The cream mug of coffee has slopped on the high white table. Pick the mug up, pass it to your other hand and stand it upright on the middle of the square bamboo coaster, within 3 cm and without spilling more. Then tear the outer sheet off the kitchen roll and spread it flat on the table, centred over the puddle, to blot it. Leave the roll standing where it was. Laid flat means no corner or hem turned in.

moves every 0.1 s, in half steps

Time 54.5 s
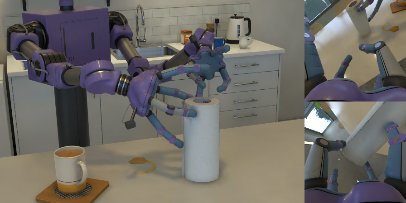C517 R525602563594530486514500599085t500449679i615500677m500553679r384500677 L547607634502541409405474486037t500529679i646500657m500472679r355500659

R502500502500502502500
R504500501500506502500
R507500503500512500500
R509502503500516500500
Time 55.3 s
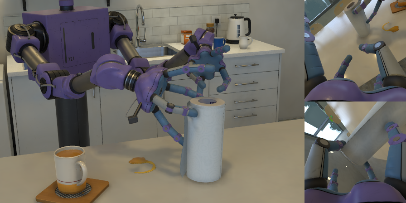C517 R529602564588532465537499593084t500449679i616500677m498553679r384500677 L547607634502541409405474486037t500529679i646500657m500472679r355500659

R519500503498528500500
R519500503498528500500
R519500505498526500500
R519500503498526498500
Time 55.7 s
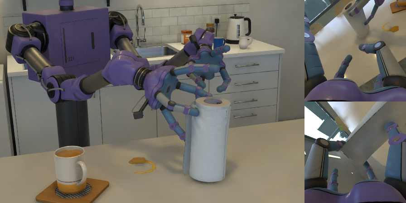C517 R532602564580531449554500584081t500451679i616500677m498551679r384500677 L547607634502541409405474486037t500529679i646500657m500472679r355500659

R519500503500528498500t500529488i501500500m502458482
R521502503500528500500t500524491i502500499m502465486r498500499
R518502501498524500500t500520493i505500498m502470489r496500497
R514502502498520500500t500516495i507500497m502476492r493500496
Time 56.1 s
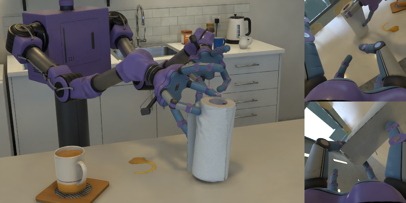C517 R536602564570531436568500574079t500452679i619500676m498551679r382500676 L548607634502541409405474486037t500529679i646500657m500472679r355500659

R510502500498514500500t500511497i509500496m502482495r491500495
R506502501498508500500i509500495m502483496r491500495
R504502501500504502500i507500495m503482495r492500496
R502502500t500504499i520500485m503494499r480500486
